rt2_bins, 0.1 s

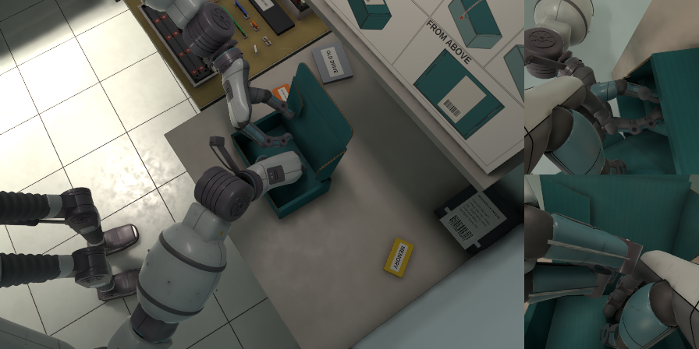R 711 -121 30, 8 43 -90, 98 -19 0, 13, tips 21 42 153, 29 74 155, 6 77 155. L 744 -80 128, 72 -48 -50, 55 83 0, 39, tips 21 -29 153, 30 -89 155, 5 -88 154. Base. Camera 613 -455 934, 6 33 -94, 94 -34 -6

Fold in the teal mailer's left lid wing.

0 128 128 128 128 128 128 224 128 128 128 128 128 128 128 127 128 128 128 128 128 128 128 163 128 129 128 128 128 128 128 128 128 128 128 128
